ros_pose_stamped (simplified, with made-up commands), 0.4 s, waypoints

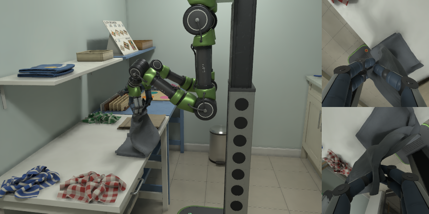R 387 41 1044, -2 39 -92, -62 -73 -29, 0, tips 0 -5 141, 12 12 145, -12 11 145. L 388 181 1043, -2 0 -100, 71 -70 -2, 0, tips 0 5 141, 12 -9 145, -12 -5 143. Base. Camera -10 1448 1451, 20 -94 -28, -98 -20 -3
right_pose: {position: {x: 0.3872, y: 0.0410, z: 1.0444}, orientation: {x: -0.926, y: 0.320, z: 0.077, w: 0.185}}
right_gripper: {position: 0.0000}
right_thumb: {thumb_x: 0.0000, thumb_y: -0.0049, thumb_z: 0.1412}
right_index: {index_x: 0.0115, index_y: 0.0117, index_z: 0.1455}
right_middle: {middle_x: -0.0115, middle_y: 0.0112, middle_z: 0.1453}
left_pose: {position: {x: 0.3877, y: 0.1805, z: 1.0433}, orientation: {x: -0.923, y: -0.385, z: 0.011, w: 0.006}}
left_gripper: {position: 0.0000}
left_thumb: {thumb_x: 0.0000, thumb_y: 0.0049, thumb_z: 0.1409}
left_index: {index_x: 0.0115, index_y: -0.0086, index_z: 0.1449}
left_middle: {middle_x: -0.0115, middle_y: -0.0050, middle_z: 0.1434}
base: {forward: 0.0000, left: 0.0000, turn_left: 0.000}

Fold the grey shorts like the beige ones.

right_pose: {position: {x: 0.3359, y: 0.0409, z: 1.0386}, orientation: {x: -0.928, y: 0.290, z: 0.143, w: 0.184}}
right_thumb: {thumb_x: 0.0000, thumb_y: 0.0115, thumb_z: 0.1321}
right_index: {index_x: 0.0115, index_y: -0.0052, index_z: 0.1375}
right_middle: {middle_x: -0.0115, middle_y: -0.0047, middle_z: 0.1380}
left_pose: {position: {x: 0.3363, y: 0.1803, z: 1.0370}, orientation: {x: -0.920, y: -0.383, z: 0.073, w: 0.033}}
left_thumb: {thumb_x: 0.0000, thumb_y: -0.0100, thumb_z: 0.1328}
left_index: {index_x: 0.0115, index_y: 0.0082, index_z: 0.1369}
left_middle: {middle_x: -0.0115, middle_y: 0.0062, middle_z: 0.1376}
base: {forward: 0.0002, left: 0.0000, turn_left: 0.000}
